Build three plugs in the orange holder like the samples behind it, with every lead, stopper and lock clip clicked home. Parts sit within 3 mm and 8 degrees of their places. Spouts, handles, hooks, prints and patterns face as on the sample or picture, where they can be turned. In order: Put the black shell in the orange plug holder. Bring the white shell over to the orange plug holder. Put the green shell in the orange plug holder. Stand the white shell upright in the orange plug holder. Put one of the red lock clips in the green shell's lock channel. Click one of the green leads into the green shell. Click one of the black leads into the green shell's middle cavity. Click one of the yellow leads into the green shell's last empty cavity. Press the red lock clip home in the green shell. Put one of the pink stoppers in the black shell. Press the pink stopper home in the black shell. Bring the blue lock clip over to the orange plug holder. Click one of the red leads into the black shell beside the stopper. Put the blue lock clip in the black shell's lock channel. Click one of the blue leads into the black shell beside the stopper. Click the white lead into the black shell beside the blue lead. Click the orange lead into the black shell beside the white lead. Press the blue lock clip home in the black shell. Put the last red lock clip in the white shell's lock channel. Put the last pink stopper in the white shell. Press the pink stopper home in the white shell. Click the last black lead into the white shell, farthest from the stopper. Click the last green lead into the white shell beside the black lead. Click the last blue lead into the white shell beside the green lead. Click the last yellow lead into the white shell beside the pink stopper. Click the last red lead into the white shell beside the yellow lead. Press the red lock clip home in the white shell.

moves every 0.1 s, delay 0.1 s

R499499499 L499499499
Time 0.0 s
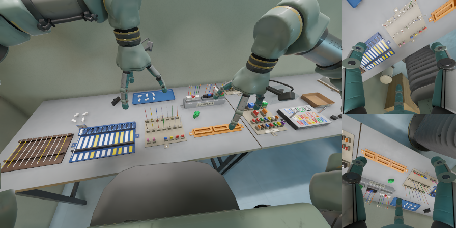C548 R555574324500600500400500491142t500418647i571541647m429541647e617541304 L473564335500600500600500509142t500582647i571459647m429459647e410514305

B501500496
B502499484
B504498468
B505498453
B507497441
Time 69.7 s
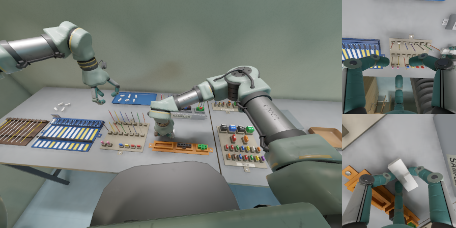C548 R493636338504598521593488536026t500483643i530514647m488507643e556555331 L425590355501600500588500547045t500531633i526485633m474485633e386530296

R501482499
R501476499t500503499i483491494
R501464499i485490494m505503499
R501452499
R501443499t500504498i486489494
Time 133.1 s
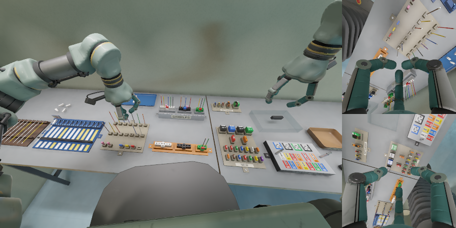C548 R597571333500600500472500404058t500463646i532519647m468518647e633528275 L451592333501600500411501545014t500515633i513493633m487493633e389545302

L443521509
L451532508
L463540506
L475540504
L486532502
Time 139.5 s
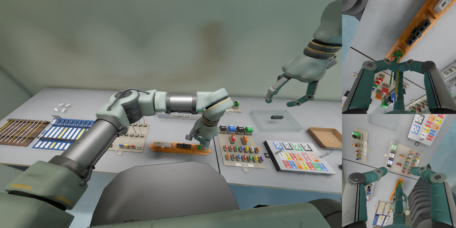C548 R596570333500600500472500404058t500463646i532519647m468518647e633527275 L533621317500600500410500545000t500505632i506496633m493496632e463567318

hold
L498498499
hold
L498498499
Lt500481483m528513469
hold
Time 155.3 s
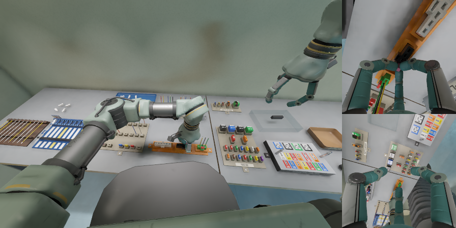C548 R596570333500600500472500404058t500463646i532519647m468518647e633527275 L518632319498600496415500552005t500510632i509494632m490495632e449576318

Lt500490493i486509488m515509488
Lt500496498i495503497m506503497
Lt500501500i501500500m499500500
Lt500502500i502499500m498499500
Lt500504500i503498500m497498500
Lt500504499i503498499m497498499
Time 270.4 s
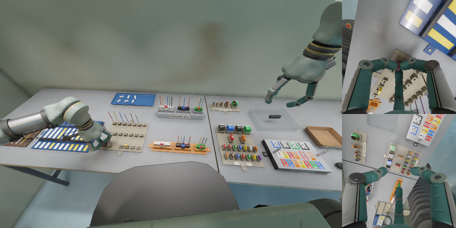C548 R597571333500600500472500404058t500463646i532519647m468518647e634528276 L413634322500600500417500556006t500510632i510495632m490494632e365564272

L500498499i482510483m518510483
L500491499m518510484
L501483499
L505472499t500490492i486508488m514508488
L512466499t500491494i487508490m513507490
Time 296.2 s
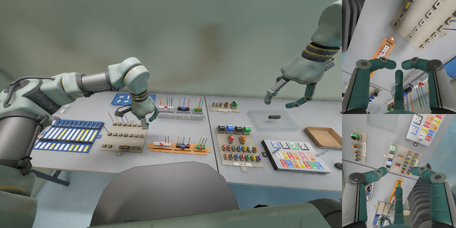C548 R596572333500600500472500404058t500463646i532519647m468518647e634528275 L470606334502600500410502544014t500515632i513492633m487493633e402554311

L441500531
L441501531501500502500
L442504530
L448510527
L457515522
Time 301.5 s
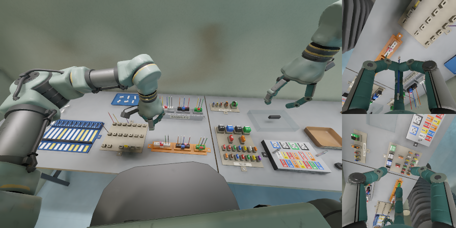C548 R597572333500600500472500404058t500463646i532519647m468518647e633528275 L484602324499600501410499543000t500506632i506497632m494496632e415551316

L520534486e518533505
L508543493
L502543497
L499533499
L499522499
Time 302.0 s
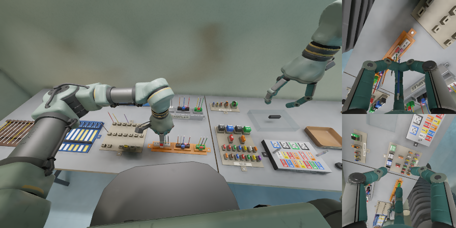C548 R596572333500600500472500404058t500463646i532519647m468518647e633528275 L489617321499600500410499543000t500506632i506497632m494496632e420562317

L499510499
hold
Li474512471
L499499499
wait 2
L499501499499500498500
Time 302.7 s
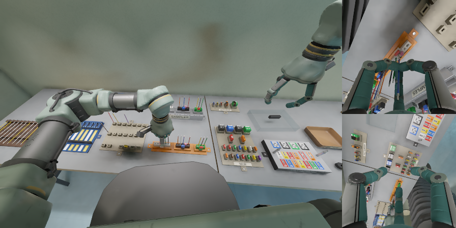C548 R596572333500600500472500404058t500463646i532519647m468518647e633528275 L489622321499600500410499543000t500506632i506497632m494496632e420567317

L498503499499500497500
L498504500
L499505499500500498500
L500508499
L499511499
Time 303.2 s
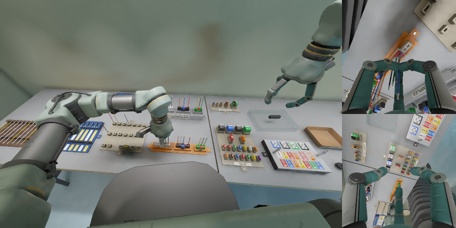C548 R596572333500600500472500404058t500463646i532519647m468518647e633528275 L489623321502600499410502543000t500506632i506497632m494496632e418569316

L499513499
L499515499
L499515499
L499514499i473511471
L499515498
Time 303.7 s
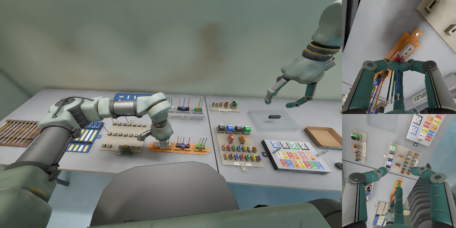C548 R596572333500600500472500404058t500463646i532519647m468518647e633528275 L489629321503600499410503543000t500506631i506497632m494496632e418573315

L499516499i475514471
L499516499
hold
hold
hold
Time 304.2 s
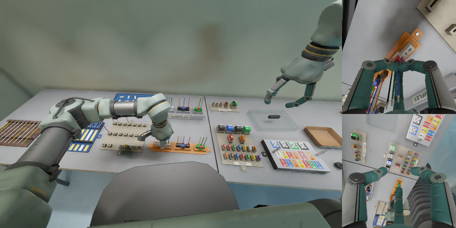C548 R597572334500600500472500404058t500463646i532519647m468518647e633528277 L490630323503600500410503543000t500506630i506497631m493496631e418574316

L498508498
L498501498t500486489i479512481m520512481
L499500498t500495497i492505495m508505495
Lt500501500i500500499m500500499
Lt500502500i502499500m499499500
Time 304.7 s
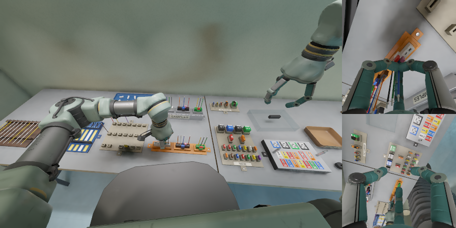C548 R596572334500600500472500404058t500463646i532519647m468518647e633528276 L489629322503600499410503543000t500507631i506497631m493496631e417573315

Lt500504500i503498500m497498500
Lt500505500i504498500m496498500
Lt500506501i505497501m495497501
Li504497501m495497501
Lt500503501m497498501
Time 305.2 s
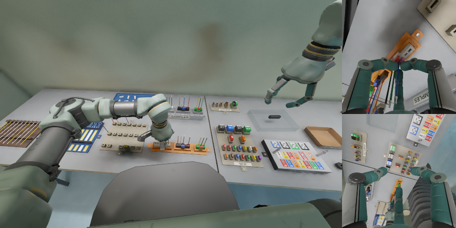C548 R596572333500600500472500404058t500463646i532519647m468518647e633528275 L489630321503600499410503543009t500513631i511494631m489493631e418573315

Lt500502501m499499501
L499497499t500501501m500500501
L499491499
L499482499
L499468499
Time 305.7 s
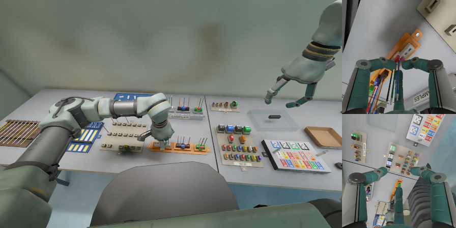C548 R596572333500600500472500404058t500463646i532519647m468518647e633528275 L489628321503600499410503543014t500515632i513493632m487492633e418573315

L499456499
L498453500
L494458502
L482469508
L468478515
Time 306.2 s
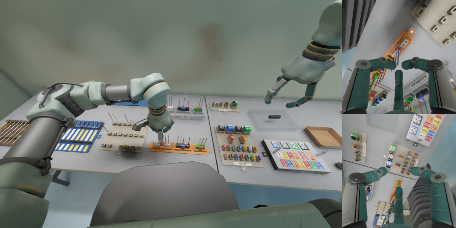C548 R596572333500600500472500404058t500463646i532519647m468518647e633528275 L488611322503600499410503543014t500515632i513493632m487492633e417561317

L455486522500500501500
L448491526
L445496527
L444498528
L444499528
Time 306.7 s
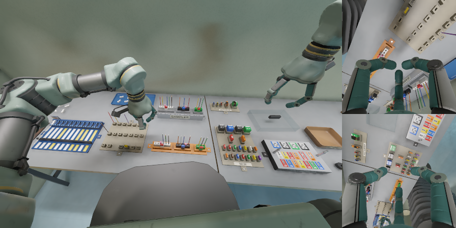C548 R597572333500600500472500404058t500463646i532519647m468518647e634528275 L465606334502600499410502544014t500515632i513493632m487492633e398554309

L444499528500500501500
L444498528
L444499528501500501500
L445502528501500501500
L446505527
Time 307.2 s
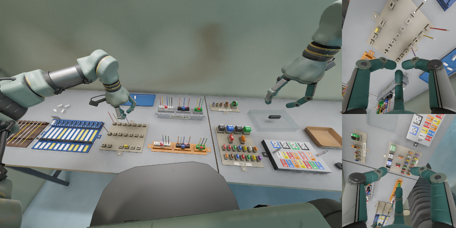C548 R597572333500600500472500404058t500463646i532519647m468518647e634528275 L442606346501600499410502544014t500515632i513493632m487492633e388551302

L452511523
L461515519
L474516512
L485513506
L494508502
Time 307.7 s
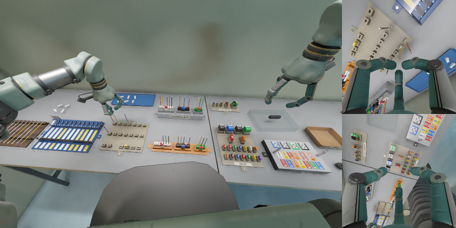C548 R597572333500600500472500404058t500463646i532519647m468518647e634528275 L424612356501600499410501544014t500515632i513493632m487492633e384552298

hold
hold
hold
L497502494501500501500
L495508491
L495518493
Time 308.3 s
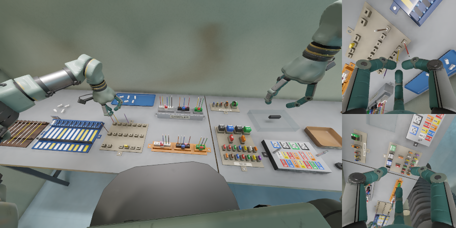C548 R597572333500600500472500404058t500463646i532519647m468518647e634528275 L423614356500600500410500544014t500515632i513493632m487492633e383554297

L499526498
L502532502
L503533504t500496500i497502500m504502500
L502526503t500495500i496502500m504503500
L502517502m504503500
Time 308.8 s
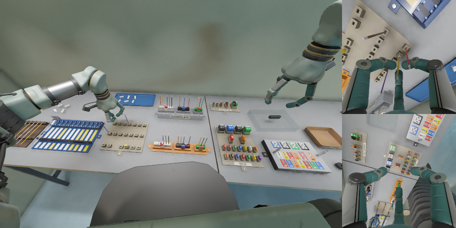C548 R597572333500600500472500404058t500463646i532519647m468518647e634528275 L423627355500600500410500544011t500513632i512493632m488493633e384562297

L501508500t500496500i496502500m504503500
Lt500496500i496502500m505503500
Lt500496500i496502500
Lt500495500i496503500m504502499
Lt500493495i490506492m510506491
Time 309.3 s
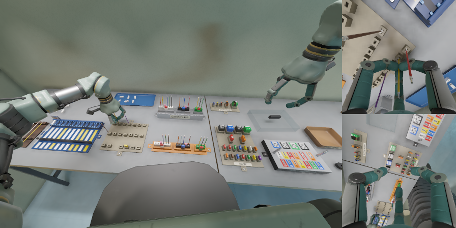C548 R597572333500600500472500404058t500463646i532519647m468518647e634528275 L423630356500600500410500544000t500508633i508495633m493496633e384563297

L500498499t500486487i481511480m520511479
L500492499t500481480i475515468m526515467
L500483499t500482482i475514470m526514470
L501467498t500482483
L504455496
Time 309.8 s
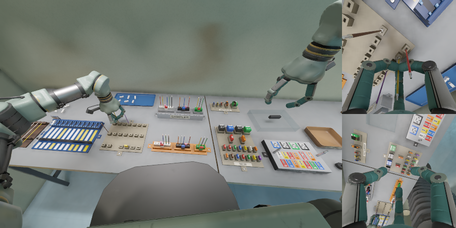C548 R597572333500600500472500404058t500463646i532519647m468518647e634528275 L423628356500600500410500544000t500506632i507496632m494497632e384562297

L515453490
L526460483
L539475475
L547488471
L551497468
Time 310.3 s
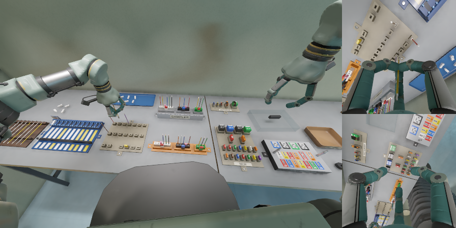C548 R597572333500600500472500404058t500463646i532519647m468518647e634528275 L432611351500600501410499544000t500506632i507496632m494497632e384553298

L552501467
L552501467
L553502467
L552502468
L552503468
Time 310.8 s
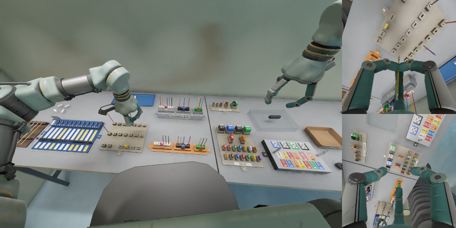C548 R597572333500600500472500404058t500463646i532519647m468518647e634528275 L458611335499600501410499544000t500506632i507496632m494497632e396556307

L552506469
L549511471
L541517477
L529520483
L516520490m526513471
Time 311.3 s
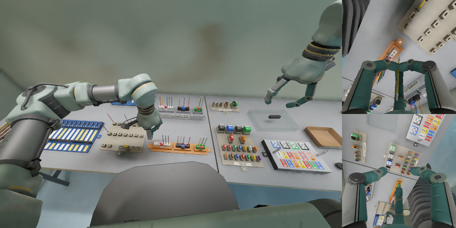C548 R597572333500600500472500404058t500463646i532519647m468518647e633528275 L480616323499600500410499544000t500506632i507496632m494497632e412562315

L506516496
L501509498
L499503499
hold
hold
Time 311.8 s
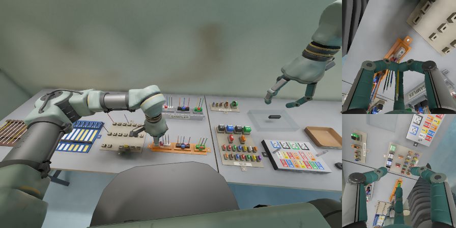C548 R596572333500600500472500404058t500463646i532519647m468518647e633528275 L483622322500600500410500544000t500506632i507496632m494497632e413566315

hold
hold
hold
L498499499
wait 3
L499500500500501498500
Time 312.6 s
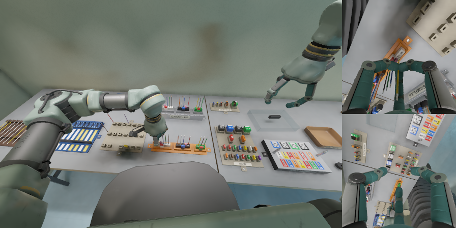C548 R596572333500600500472500404058t500463646i532519647m468518647e633528275 L483622322500600500410500544000t500506632i507496632m494497632e413566315

L499501500500501496500
L499502500
L499501499500500498500i474514469m526512471
L499502499
L499504499
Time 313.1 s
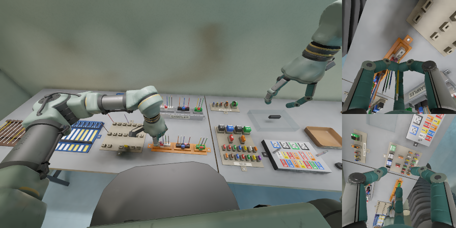C548 R597572333500600500472500404058t500463646i532519647m468518647e633528275 L483623322503600500410503544000t500506632i507496632m494497632e411568314

L499508499
L499511499
L499514499
L499515499
L499515499
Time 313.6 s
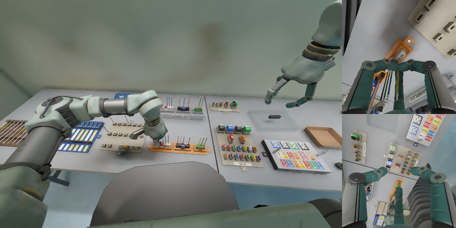C548 R596572333500600500472500404058t500463646i532519647m468518647e633528275 L483628322503600500410503544000t500506632i507496632m494497632e411571313

L499514499
L499515498
L498517499i475515472m526514471
hold
hold
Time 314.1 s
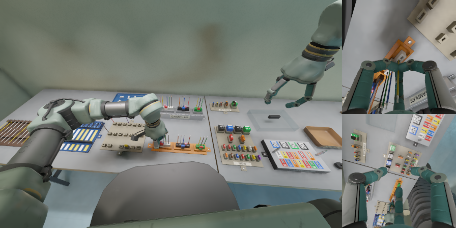C548 R596572334500600500472500404058t500463646i532519647m468518647e633528277 L483630323504600501410503544000t500506630i507496631m493497631e411573314

hold
L498507498
L498501498t500486489i480512482m521512481
L499500498t500495497i492505495m508505495
Lt500501500i500500499m500500499
Lt500502500i501499500m499499500
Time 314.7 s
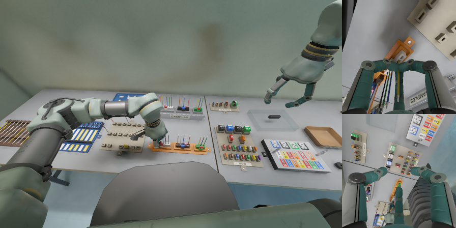C548 R596572334500600500472500404058t500463646i532519647m468518647e633528276 L483630322504600500410503544000t500506631i507496631m494497631e411572313

Lt500504500i503498500m497498500
Lt500505500i504498500m496498500
Lt500506501i505497501m495497501
Li504498501m496497501
hold
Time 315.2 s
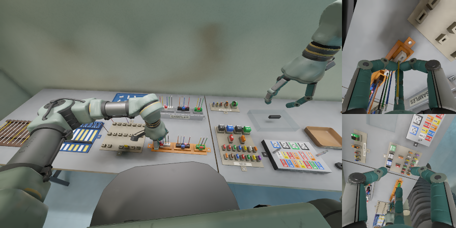C548 R596572333500600500472500404058t500463646i532519647m468518647e633528275 L483630322503600500410503544008t500512631i511494631m490495631e411573313

Lt500502501
L499497499
L499491499t500501501i500500501
L499481499
L499466499
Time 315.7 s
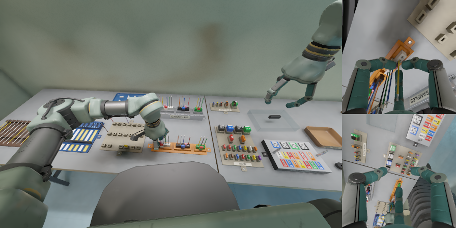C548 R597572333500600500472500404058t500463646i532519647m468518647e633528275 L483629322503600500410503544014t500515632i513492632m487493632e411572313

L497455500
L488455505
L477464511
L462477518
L451487524500500501500
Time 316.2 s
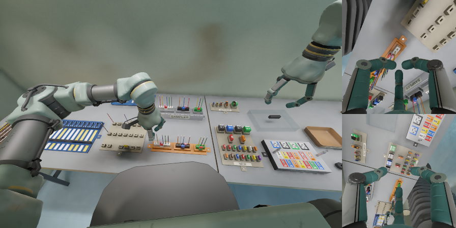C548 R596572333500600500472500404058t500463646i532519647m468518647e633528275 L478612325503600500410503544014t500515633i513492633m487493632e408561313

L444492527
L442493528
L442493529500500501500
L442493529
L442496529
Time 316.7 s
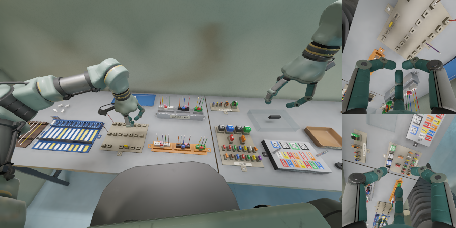C548 R597572333500600500472500404058t500463646i532519647m468518647e634528275 L453608338502600500410502544014t500515633i513492633m487493632e391554304

L442499528500500501500
L443503528500500502500
L444507527
L449510525
L456511521501499501500
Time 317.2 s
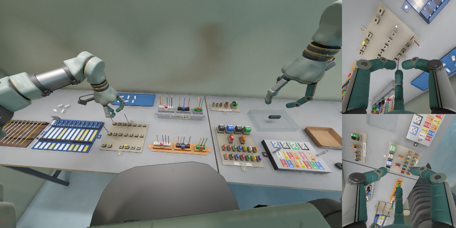C548 R597572333500600500472500404058t500463646i532519647m468518647e634528275 L427609351501600499410501544014t500515633i513492633m487493632e383551297

L468510515
L480507509501500501500
L490503504
hold
L499499499
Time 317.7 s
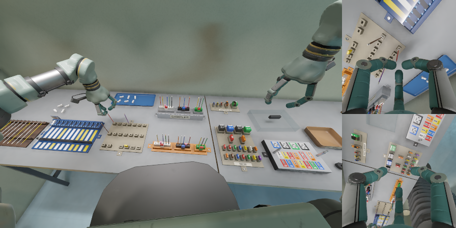C548 R597572333500600500472500404058t500463646i532519647m468518647e634528275 L415613357500600500410500544014t500515633i513492633m487493632e381553295

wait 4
L501499499
hold
hold
hold
L497503494
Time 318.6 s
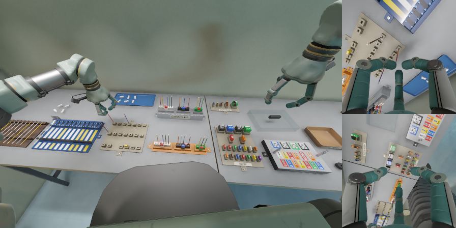C548 R597572333500600500472500404058t500463646i532519647m468518647e634528275 L416613357500600500410500544014t500515633i513492633m487493632e381553295

L495508490
L495518491500499500500
L499525497
L502532502
L503533504t500496500i496502500m503502500
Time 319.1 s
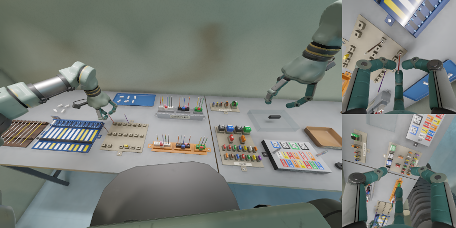C548 R597571333500600500472500404058t500463646i532519647m468518647e634528275 L415621355500600500410500543014t500515633i513492633m487493632e379556294

L503528504t500495500i496503500m504502500
L501518502t500495500i496503500
L501508500t500495500i495503500m504502500
L500502499t500495500i495503500m504502500
Lt500495500i495503500m504502500
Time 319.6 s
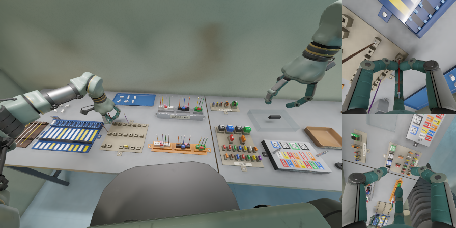C548 R597572333500600500472500404058t500463646i532519647m468518647e634528275 L416631356500600500410500543002t500509633i508496633m491495632e381563295

Lt500500499i499501499m500501500
Lt500493493i489506489m511507490
L499498499t500485486i479512477m520512479
L499491499t500480481i474514469m526514470
L500481499t500481483i475513471m525514471
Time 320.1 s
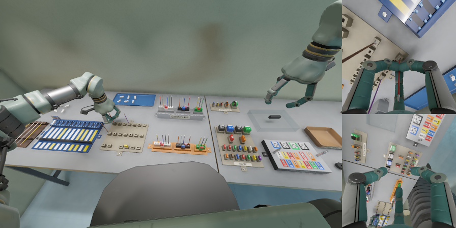C548 R597572333500600500472500404058t500463646i532519647m468518647e634528275 L416630356500600500410500543000t500506631i506497632m493496632e381563295

L502465498m525514472
L506454495
L517453489
L530461482
L543477475
